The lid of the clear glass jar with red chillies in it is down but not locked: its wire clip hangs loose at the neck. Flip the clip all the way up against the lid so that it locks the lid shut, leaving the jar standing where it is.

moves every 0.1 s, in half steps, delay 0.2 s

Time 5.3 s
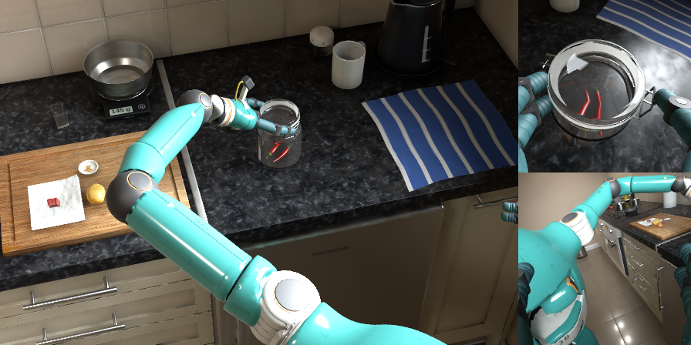C547 R614785478400507503505520598126t500425646i512574647m488574647e677838429 L511825595567558545563487423093t500555646i512443647m488447647e449779498

L497498499t500501500i500499500m500499500
L497496497t500503501i500497501m500497501
L494492496t500504501i500496501m500496501
L486482490t500508500i500493500m500493500
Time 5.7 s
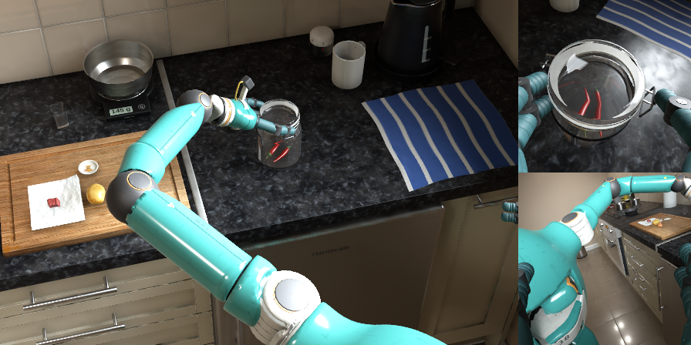C547 R614785478400507503505520598126t500425646i512574647m488574647e677838429 L511825595567558545563487423094t500556646i512442647m488446647e449779497

L477468485t500512499i500489499m500488499
L468448477t500511499i500492499m500488499e481504471
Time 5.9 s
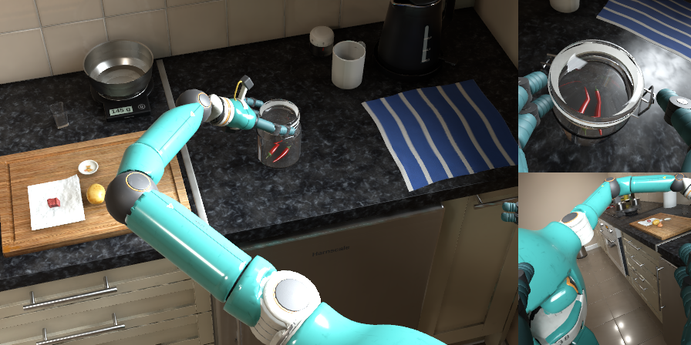C547 R614785478400507503505520598126t500425646i512574647m488574647e677838429 L510824594567558545563487423100t500559647i512439648m488443648e448778496

L462434471500502500500e480506467
L460426472m500496499e483504470
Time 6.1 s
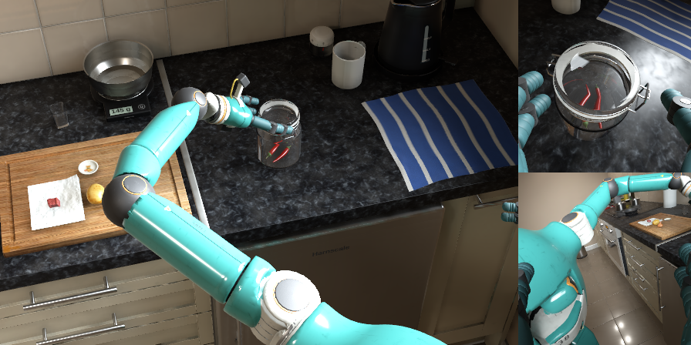C547 R614785478400507503505520598126t500425646i512574647m488574647e677838429 L507820592567558545563487423114t500566646i512433647m488437648e446779493

L463428475
L472440480
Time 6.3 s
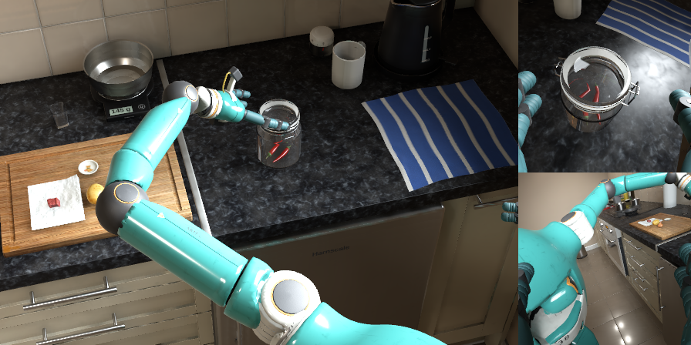C547 R614785478400507503505520598126t500425646i512574647m488574647e677838429 L504814590567558545563487423122t500570646i512431647m488431647e445779491

L479456484
L488476491
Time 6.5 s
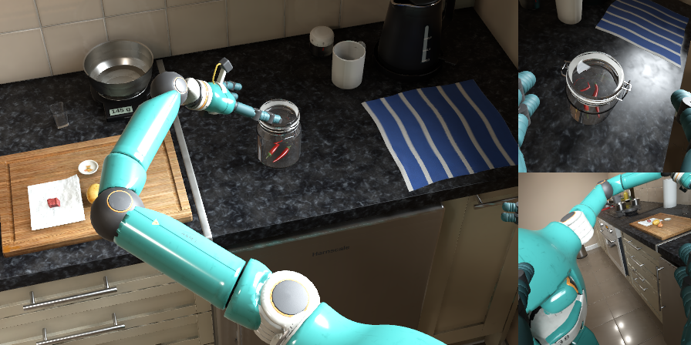C547 R614785478400507503505520598126t500425646i512574647m488574647e677838429 L499804586567558545563487423123t500571646i512431647m488431647e443779487

hold
L501500502
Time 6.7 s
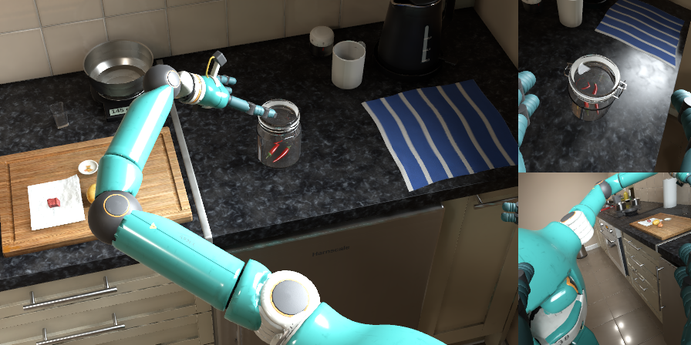C547 R614785478400507503505520598126t500425646i512574647m488574647e677838429 L497800585567558545563487423123t500571646i512431647m488430647e442779486

hold
hold
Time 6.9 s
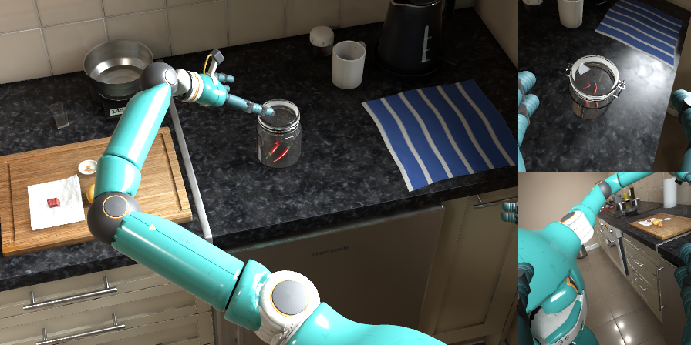C547 R614785478400507503505520598126t500425646i512574647m488574647e677838429 L497799585567558545563487423123t500571646i512431647m488430647e442779486

hold
hold
